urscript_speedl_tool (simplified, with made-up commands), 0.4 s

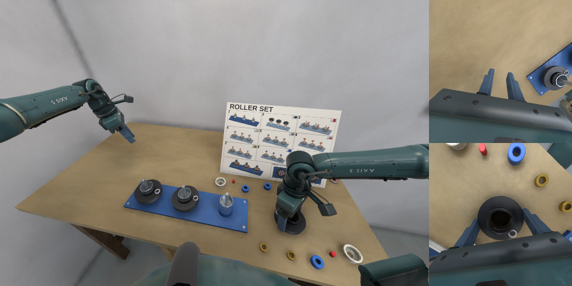R 245 475 220, 13 98 -16, -78 0 -63, 90. L -345 347 481, 24 96 13, 47 0 -88, 28. Base. Camera 493, 0 61 79, 100 0 0

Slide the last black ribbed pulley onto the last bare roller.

right: speedl(in_tool([0.009, 0.007, -0.078, -0.03, 0.00, 0.12]), a=5)
right: rq_move(68)
left: speedl(in_tool([0.000, 0.000, 0.000, 0.00, 0.00, 0.00]), a=5)
left: rq_move(191)
set_base([0.000, 0.000, 0.000])
